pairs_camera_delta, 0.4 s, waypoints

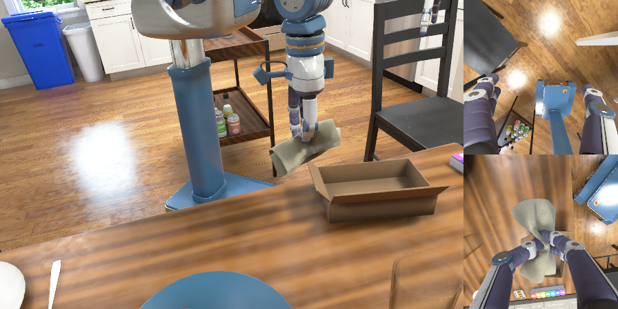R 129 -35 638, 10 86 50, -8 -49 87, 0, tips 0 -4 143, 12 6 149, -12 18 143. L 588 -393 1078, 11 85 51, -52 49 -70, 126, tips 0 75 145, 12 -74 147, -12 -74 147. Camera 1257, -11 -85 -51

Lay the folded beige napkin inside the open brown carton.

R: position x=+105 y=-17 z=+21 rotation rx=+0.6 ry=+4.0 rz=+0.8 grip=+1 thumb thumb_x=+0 thumb_y=+18 thumb_z=-10 index index_x=+0 index_y=-24 index_z=-13 middle middle_x=+0 middle_y=-2 middle_z=+0 | L: position x=+0 y=+0 z=+0
